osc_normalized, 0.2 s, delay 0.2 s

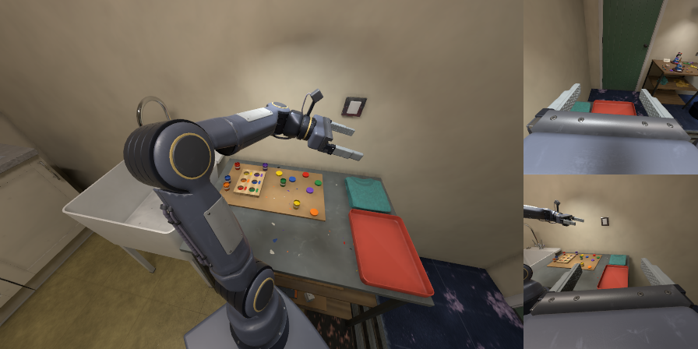R 334 -288 1225, 57 81 -10, 82 -57 5, 110. L 458 270 1243, 68 -70 -22, -72 -70 -2, 110. Base. Head 56 43. Camera 17 69 1507, 41 61 -68, 83 -56 0

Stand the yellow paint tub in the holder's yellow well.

[0.002, 0.000, -0.001, 0.000, 0.000, 0.000, -1.00, 0.195, 0.001, -0.180, 0.064, -0.019, 0.122, -1.00, 0.000, 0.000, 0.000, 0.000, 0.000]
